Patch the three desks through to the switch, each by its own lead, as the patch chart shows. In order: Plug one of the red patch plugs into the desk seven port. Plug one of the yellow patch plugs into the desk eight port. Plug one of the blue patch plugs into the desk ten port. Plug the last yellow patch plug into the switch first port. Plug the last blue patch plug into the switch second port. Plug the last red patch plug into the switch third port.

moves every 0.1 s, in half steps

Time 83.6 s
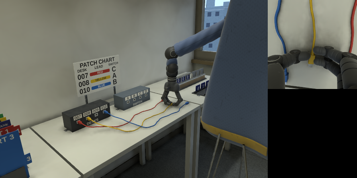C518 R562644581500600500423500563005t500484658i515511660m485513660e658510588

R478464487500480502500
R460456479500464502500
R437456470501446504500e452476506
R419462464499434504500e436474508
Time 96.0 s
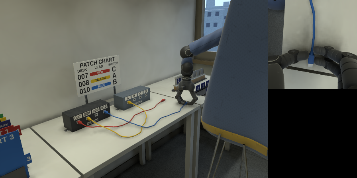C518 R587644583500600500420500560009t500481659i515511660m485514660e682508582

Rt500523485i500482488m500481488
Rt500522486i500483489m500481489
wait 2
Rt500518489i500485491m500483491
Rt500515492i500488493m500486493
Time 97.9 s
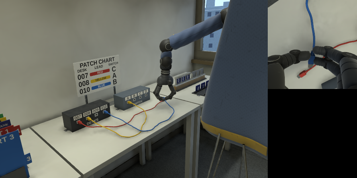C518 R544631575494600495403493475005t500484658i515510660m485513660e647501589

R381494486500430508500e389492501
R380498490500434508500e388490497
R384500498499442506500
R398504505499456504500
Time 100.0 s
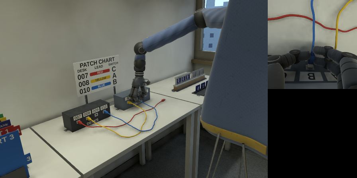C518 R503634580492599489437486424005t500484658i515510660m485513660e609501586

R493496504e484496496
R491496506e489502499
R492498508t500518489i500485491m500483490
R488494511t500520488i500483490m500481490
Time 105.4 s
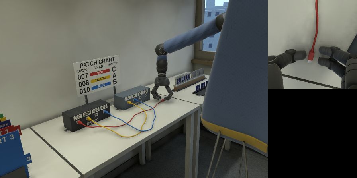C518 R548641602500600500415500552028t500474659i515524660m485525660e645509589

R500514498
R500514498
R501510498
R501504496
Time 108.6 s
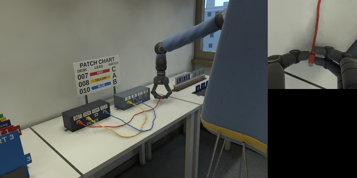C518 R546638600500600500406499533006t500484659i515511659m485514660e643505589

R456466453500422500500e461476501
R452474454500420500500e455476501
R444482456500420500500e444480499
R440488459500420500500e440484498
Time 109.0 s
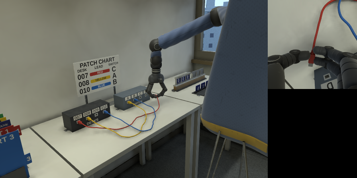C518 R536632591499600500403499477006t500484659i515511659m485514660e633499589

R437496468500424502500e435488495
R435500479500434502500
R443508494500452500500
R452508506500470500500
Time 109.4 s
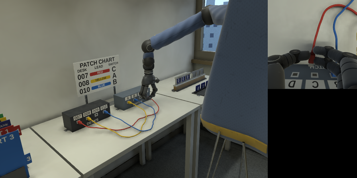C518 R523632586499600500427499432006t500484659i515511659m485514660e619497588

R469506510500486502500
R483504508
hold
R498498500
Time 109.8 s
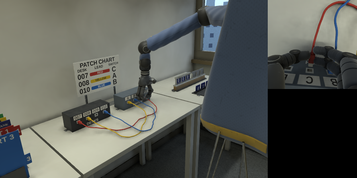C518 R517634588498600499434498425006t500484659i515511659m485514660e615498588

R498496499
hold
R500496498
hold
hold
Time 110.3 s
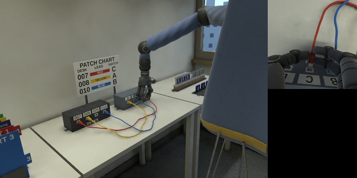C518 R516634588498600499434498425006t500484659i515511659m485514660e615498587

hold
R500496498500498500500
R498496500
R497496503498500500500
R495496503496500501500
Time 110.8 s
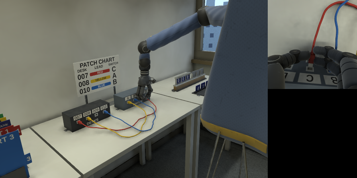C518 R516633589498600498434497425006t500484659i515511659m485514660e615498587

R495498503
R493498506
R493496506
R491496504
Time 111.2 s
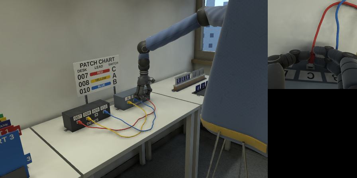C518 R514634591498600497434496425006t500484659i515511659m485514660e614498587

R491496504
R491496506498500500500
R492496508499500502500
R492496508499500502500
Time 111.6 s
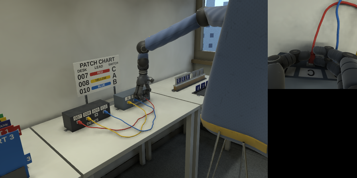C518 R513634592497600496435495425006t500484659i515511659m485514660e613499587

R492496508
R488496509500500502500
R486496510
hold
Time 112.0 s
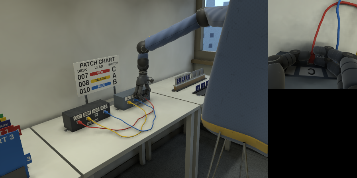C518 R512634593496600496435494425006t500484659i515510659m485514660e613500587

R490496509
hold
hold
R495496503
R498496499e496494499
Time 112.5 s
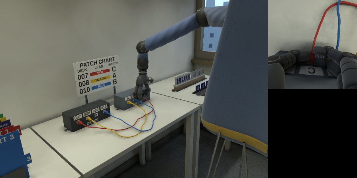C518 R512634593496600496435494425006t500484659i515510659m485514660e612500587

R501496496e500496500
R502496493
hold
hold
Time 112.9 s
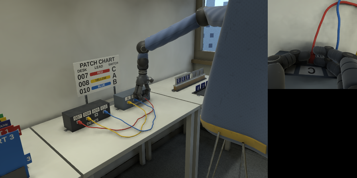C518 R512634593496600496435494425006t500484659i515510659m485514660e613498587

R503496495498500500500t500520486i500485491m500482489
R503496497t500509494i500496496m500493495
R504496499499500502500t500495500i500509500m500506499
R504496499499500502500t500490502i500513501m500510500
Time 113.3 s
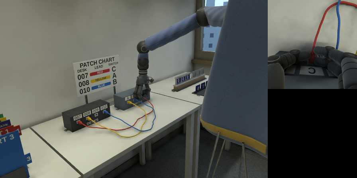C518 R512634593495600495435493425011t500482658i515514659m485517660e613499587

Rt500489502i500514501m500511500
Rt500493500i500509501m500508500
Rt500498499i500503500m500503500
R500498498
R501496498t500498500i500502500m500502500
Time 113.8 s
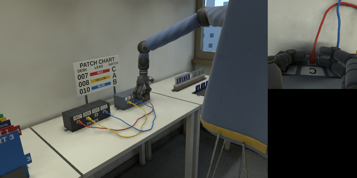C518 R513633593495600495435492425029t500474659i515525660m485525660e614499587

R505486495t500490500i500510501m500510501
R508474490t500488503i500513505m500513505
R514450482
R519428479501502498500m500505503
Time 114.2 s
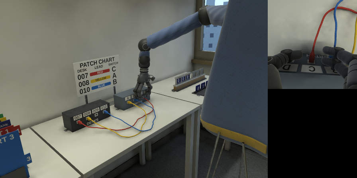C518 R514629592495600495435492425051t500463661i515536664m485536664e617496588

R522402474501504498500e527450500
R524388471503504495500e528438497
R526378471503506495500e525432494
R524380471502506493500t500500501e518434491
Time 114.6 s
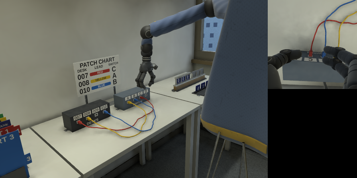C518 R519610587496600497433495426053t500462662i515538665m485538665e625483587

R519392477502506493500t500499501e507422486
R514412482502506493500t500499501e498426484
R509436487503504495500e497450488
R506460490
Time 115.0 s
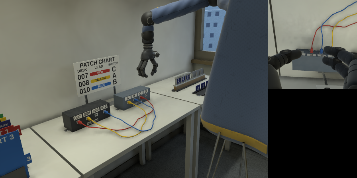C518 R523588583499600500429499429054t500461663i515538665m485538665e627469584

R502480493501502498500
hold
hold
hold
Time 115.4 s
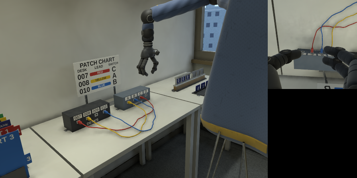C518 R523586583500600500428500430054t500461663i515538665m485538665e627468584

hold
hold
hold
hold
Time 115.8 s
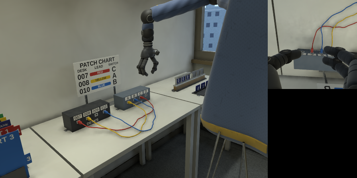C518 R523586582500600500428500430054t500461663i515538665m485538665e626468584

hold
hold
hold
hold
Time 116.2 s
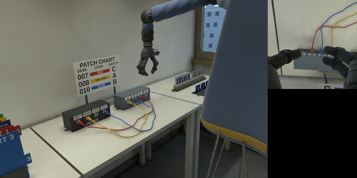C518 R523586582500600500429500430054t500461663i515538665m485538665e626468584

done
